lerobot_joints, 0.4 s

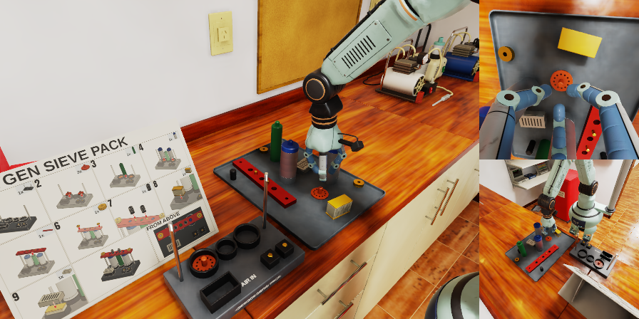R joints 5 22 110 -9 46 -59, 434 -67 88, -8 -11 -99, 49 86 -14, 26, tips 0 -21 146, 18 10 147, -18 11 146. Torso joints 307. Base. Camera 98 545 570, 62 -56 -55, -68 -73 -2
{"j1.pos": 4.8, "j2.pos": 22.4, "j3.pos": 110.1, "j4.pos": -8.8, "j5.pos": 46.2, "j6.pos": -58.6, "grip.pos": 18, "thumb_x.pos": 0.0, "thumb_y.pos": -20.6, "thumb_z.pos": 146.2, "index_x.pos": 17.9, "index_y.pos": 10.3, "index_z.pos": 146.7, "middle_x.pos": -18.5, "middle_y.pos": 10.6, "middle_z.pos": 146.4, "t1.pos": 307.1, "forward.pos": 0.0, "left.pos": 0.0, "turn_left.pos": 0.0}

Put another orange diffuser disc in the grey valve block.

{"j1.pos": 5.2, "j2.pos": 23.5, "j3.pos": 110.0, "j4.pos": -9.4, "j5.pos": 44.9, "j6.pos": -58.3, "grip.pos": 18, "thumb_x.pos": 0.0, "thumb_y.pos": -20.1, "thumb_z.pos": 146.2, "index_x.pos": 18.0, "index_y.pos": 10.4, "index_z.pos": 146.7, "middle_x.pos": -18.8, "middle_y.pos": 10.8, "middle_z.pos": 146.3, "t1.pos": 307.1, "forward.pos": -0.2, "left.pos": -0.1, "turn_left.pos": 0.0}
